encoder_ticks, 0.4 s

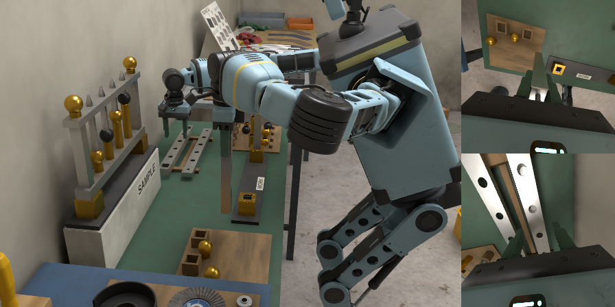R joints 105 8 -80 34 76 -86 -65, 680 -165 73, 0 -1 -100, 100 1 0, 58. L joints 140 66 -101 121 -76 94 -125, 417 312 255, 1 0 -100, 1 -100 0, 25. Torso joints 408. Base. Camera 264 1279 718, 13 -89 -44, -99 -15 0
3245,2140,1143,2438,2912,1073,1310,58,3646,2798,898,3422,1179,3118,627,25,408,0,0,2048

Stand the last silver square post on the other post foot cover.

3246,2143,1143,2443,2912,1072,1312,58,3655,2682,914,3507,1219,3070,820,0,407,0,0,2048
